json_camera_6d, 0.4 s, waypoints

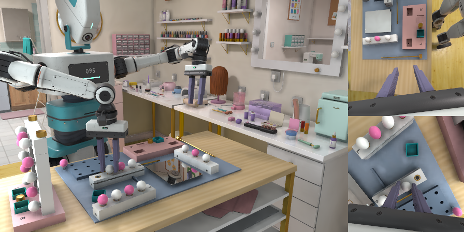R -221 178 1023, -1 96 27, -100 -3 8, 35. L 98 -66 1358, -9 100 3, -69 -8 72, 47. Base. Camera 503, 1 -96 -27
{"right": {"position": [-0.221, 0.178, 1.023], "rotation": [-0.084, 0.271, -0.959, -0.996, -0.031, 0.079], "gripper": 0.035}, "left": {"position": [0.098, -0.066, 1.358], "rotation": [-0.720, -0.040, -0.693, -0.689, -0.084, 0.720], "gripper": 0.047}, "base": [0.000, 0.000, 0.000]}

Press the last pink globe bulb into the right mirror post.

{"right": {"position": [-0.248, 0.139, 1.038], "rotation": [-0.047, 0.292, -0.955, -0.999, -0.026, 0.041], "gripper": 0.035}, "left": {"position": [0.098, -0.066, 1.359], "rotation": [-0.720, -0.040, -0.693, -0.689, -0.085, 0.720], "gripper": 0.047}, "base": [0.000, 0.000, 0.000]}
